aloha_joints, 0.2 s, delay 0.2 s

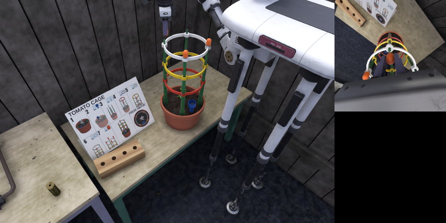R joints 11 123 -58 99 -49 111 52, 470 294 622, 0 -1 -100, 81 -59 1, 23. Torso joints 644. Base. Camera -292 920 1153, 51 -43 -74, -64 -76 0
[0.197, 2.150, -1.009, 1.731, -0.859, 1.942, 0.901, 0.21, 0.644, 0.000, 0.000, 0.000]

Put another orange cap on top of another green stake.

[0.190, 2.139, -1.029, 1.742, -0.874, 1.925, 0.898, 0.00, 0.644, 0.000, 0.000, 0.000]
